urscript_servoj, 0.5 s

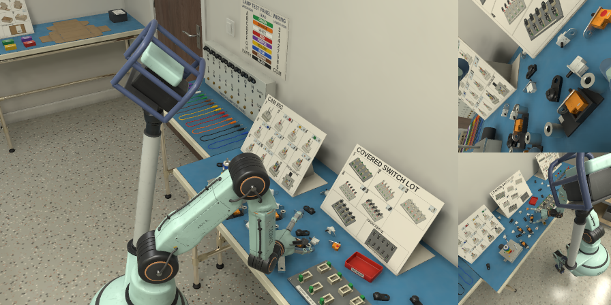R joints -6 30 137 135 72 2, 438 225 82, 61 75 -27, -18 -20 -96, 142, tips 0 -82 146, 71 41 147, -71 41 147. Torso joints 189. Base. Camera 88 -1042 1284, 7 83 -55, 100 -9 -1
servoj([-0.1111, 0.5262, 2.3875, 2.3568, 1.2563, 0.0314])
rq_move(0)
set_thumb([0.000, -0.082, 0.146])
set_index([0.071, 0.041, 0.147])
set_middle([-0.071, 0.041, 0.147])
set_torso([0.189])
set_base([0.000, 0.000, 0.0000])

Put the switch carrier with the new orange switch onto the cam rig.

servoj([-0.1440, 0.6145, 2.3263, 2.3899, 1.2769, 0.0003])
set_index([0.071, 0.041, 0.146])
set_middle([-0.071, 0.041, 0.146])
